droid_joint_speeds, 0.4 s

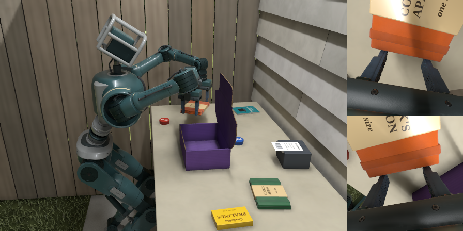R joints 117 17 -103 104 -65 80 20, 380 -12 907, 0 -1 -100, 88 -47 0, 60. L joints 113 36 -105 98 108 -87 -58, 464 148 908, 1 1 -100, -89 47 0, 60. Torso joints 251. Base. Camera 149 -1556 1547, 9 92 -39, 99 -10 -1

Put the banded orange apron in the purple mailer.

[0.04, 0.22, 0.10, 0.12, 0.02, 0.16, -0.72, 0.46, 0.19, 0.06, 0.05, 0.39, 0.15, -0.02, 1.02, 0.46, -0.001, 0.000, 0.000, 0.000]
